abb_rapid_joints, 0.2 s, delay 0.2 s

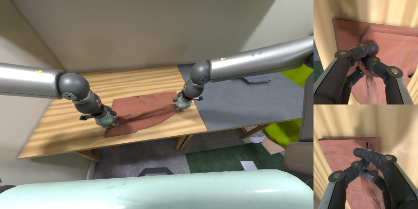R joints 113 37 -121 124 -62 -14 -10, 512 -160 63, 35 3 -94, -94 -6 -35, 0, tips 0 -2 143, 23 -11 141, 0 14 149, -23 -5 142. L joints 120 46 -126 139 -67 -9 1, 416 222 68, 22 2 -97, 97 7 23, 0, tips 0 1 142, 23 11 141, 0 -13 150, -23 10 142. Torso joints 655. Base. Head -3 52. Camera 130 -4 574, 61 -3 -79, -5 -100 0
T_ROB_R: MoveAbsJ [112.7,36.6,-120.7,124.1,-62.5,-14.3,-10.1], vmax, fine, tool0;
T_ROB_R: g_MoveTo 0.0;
T_ROB_R: Set_thumb [0.0,-1.7,143.1];
T_ROB_R: Set_index [23.0,-11.1,140.5];
T_ROB_R: Set_middle [0.0,14.3,149.0];
T_ROB_R: Set_ring [-23.0,-5.1,141.8];
T_ROB_L: MoveAbsJ [120.4,46.5,-126.0,139.1,-66.9,-9.2,1.2], vmax, fine, tool0;
T_ROB_L: g_MoveTo 0.0;
T_ROB_L: Set_thumb [0.0,0.9,142.5];
T_ROB_L: Set_index [23.0,10.9,140.8];
T_ROB_L: Set_middle [0.0,-13.3,150.2];
T_ROB_L: Set_ring [-23.0,9.5,141.8];
Set_torso [654.8];
Set_base [0.0,0.0,0.0];
Set_head [-2.9,52.0];

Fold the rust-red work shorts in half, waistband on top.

T_ROB_R: MoveAbsJ [111.1,36.3,-122.5,124.1,-60.7,-16.3,-10.4], vmax, fine, tool0;
T_ROB_R: Set_thumb [0.0,16.3,131.8];
T_ROB_R: Set_index [23.0,-11.7,139.9];
T_ROB_R: Set_middle [0.0,-7.6,140.0];
T_ROB_R: Set_ring [-23.0,-6.1,141.3];
T_ROB_L: MoveAbsJ [114.9,47.2,-124.7,139.4,-67.6,-11.9,1.4], vmax, fine, tool0;
T_ROB_L: Set_thumb [0.0,-15.0,132.5];
T_ROB_L: Set_index [23.0,11.7,139.9];
T_ROB_L: Set_middle [0.0,10.3,139.6];
T_ROB_L: Set_ring [-23.0,11.8,139.8];
Set_torso [653.9];
Set_head [-2.9,51.9];
